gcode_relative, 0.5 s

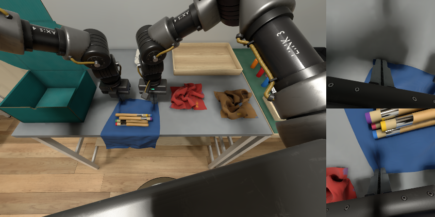R 512 -72 14, 0 0 -100, 27 96 0, 2. L 562 74 15, 14 -4 -99, -27 -96 0, 2. Base. Head -14 55. Camera 119 -17 515, 56 -14 -82, -24 -97 0

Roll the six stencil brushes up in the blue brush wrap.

T1 G91 G1 X0.4 Y-1.3 Z3.7 A1.3 B-4.0 C-1.2 S3.8
T2 G91 G1 X0.8 Y1.0 Z3.0 A0.9 B-0.3 C-0.9 S3.7
